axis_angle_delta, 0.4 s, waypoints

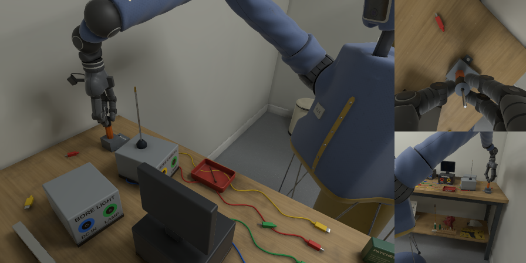R 919 -84 125, -1 -6 -100, -13 -99 6, 11, tips 0 -18 176, 15 16 177, -15 15 178. Base. Camera 715 666 552, -13 -83 -55, -99 13 3

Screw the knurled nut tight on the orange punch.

position: 0.2 -0.1 0.1; rotation: 0.00 0.00 -1.00 53.3; gripper: 0.0; thumb: 0.0 1.1 -0.4; index: 0.0 -0.9 -0.3; middle: 0.0 -0.9 -0.3
base: 0.0 0.0 0.0
